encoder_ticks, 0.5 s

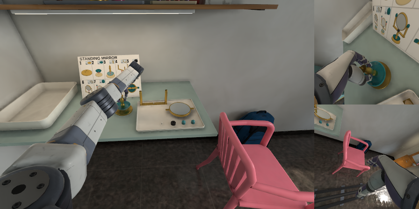R joints 80 73 -43 132 85 -95 46, 419 -269 304, 0 0 -100, 99 17 0, 96, tips 15 -12 123, 21 106 124, 4 106 125, -13 107 122, -28 104 102. L joints 73 43 -52 30 26 -104 106, 569 649 85, 0 0 -100, 62 -78 0, 21, tips 15 -26 124, 25 -62 126, 6 -62 126, -10 -40 66, -21 -39 60. Torso joints 641. Base. Head 36 36. Camera 120 52 568, 65 47 -59, 59 -81 0
2964,2873,1554,3555,3018,969,2577,96,15,-12,123,21,106,124,4,106,125,-13,107,122,-28,104,102,2883,2536,1453,2389,2346,866,3251,21,15,-26,124,25,-62,126,6,-62,126,-10,-40,66,-21,-39,60,641,0,0,2048,2458,2460

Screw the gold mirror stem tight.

2962,2874,1554,3556,3017,971,2576,96,15,-12,123,21,106,124,4,106,125,-13,107,122,-28,104,102,2743,2715,1464,2747,2430,983,3050,2,17,-55,115,21,-49,120,5,-48,119,-10,-40,60,-20,-40,55,642,0,0,2048,2457,2460
